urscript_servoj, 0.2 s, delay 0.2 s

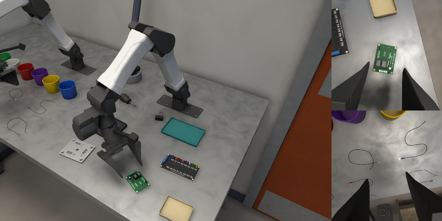R joints 0 24 76 80 88 1, 397 -296 968, 1 3 -100, 2 100 3, 75. L joints 12 23 104 49 121 -101, 454 342 900, 16 49 -86, 93 -37 -4, 68. Camera 800 672 1549, -65 -38 -66, -52 86 1
servoj([-0.0067, 0.4195, 1.3278, 1.3879, 1.5375, 0.0171]) # right
rq_move(0) # right
servoj([0.2121, 0.4064, 1.8117, 0.8623, 2.1058, -1.7619]) # left
rq_move(24) # left

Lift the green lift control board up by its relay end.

servoj([0.2124, 0.4476, 1.8880, 0.7340, 2.1008, -1.7652]) # left
